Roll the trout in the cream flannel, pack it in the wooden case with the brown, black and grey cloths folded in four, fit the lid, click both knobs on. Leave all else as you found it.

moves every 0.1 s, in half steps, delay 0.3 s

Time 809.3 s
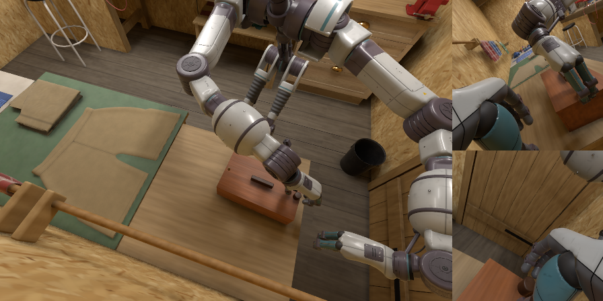C561 R568693306500600500592500461044t521526653i534590655m509591654e470638399 L579678261475597508592526471035t521470654i530415655m506414655e660633346

R499466521
R495474541500498500500
R491484557500496500500
R492492567e451490522
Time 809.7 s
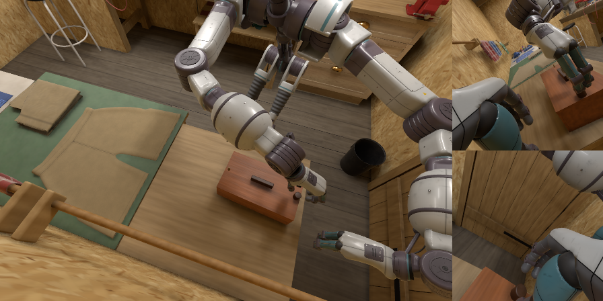C561 R568683309500600500592500462044t521526653i534590655m509591654e468633400 L579678261475597508592526471035t521470654i530415655m506414655e660633346

R490500571503496499500e450492524
R491504574503494499500
R491510574
R492510572502496501500
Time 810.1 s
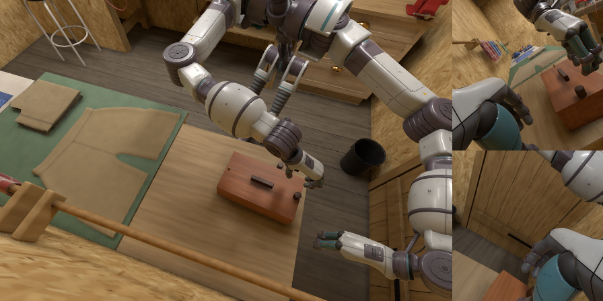C561 R567681322500600499593500464044t521526653i534590655m509591654e457630405 L579678261475597508592526471035t521470654i530415655m506414655e660633346

R494514568502494501500
R494520562e466506523
R494536555503496499500e471512521
R496550545e476524519
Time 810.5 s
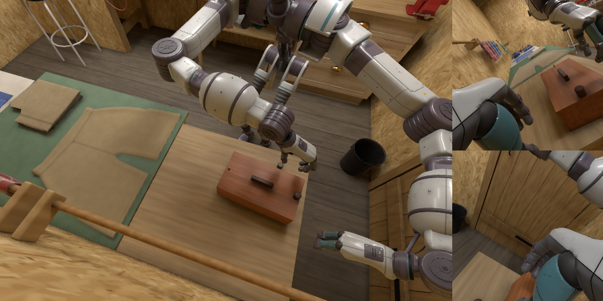C561 R565684337499600499595500467044t521526653i534590655m509591654e448632410 L579678261475597508592526471035t521470654i530415655m506414655e660633346

R498554529e487530512
R500552513e499528504
R500550504e501526503
R499552502e501528503
